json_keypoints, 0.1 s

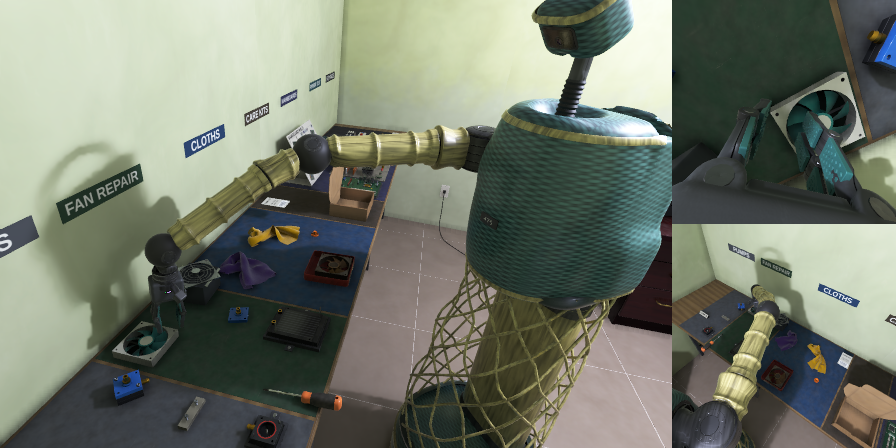R 1022 -263 69, 8 2 -100, 98 16 8, 44. Base. Camera 941 659 858, -36 -80 -48, -92 38 6
{"arm": {"points": [1012.6, -264.8, 188.7, 990.8, -268.2, 66.5, 1053.8, -257.9, 71.8]}, "base": [0.0, 0.0, 0.000]}

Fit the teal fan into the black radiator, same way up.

{"arm": {"points": [1012.9, -265.3, 184.2, 991.2, -269.7, 62.0, 1054.2, -259.4, 67.2]}}
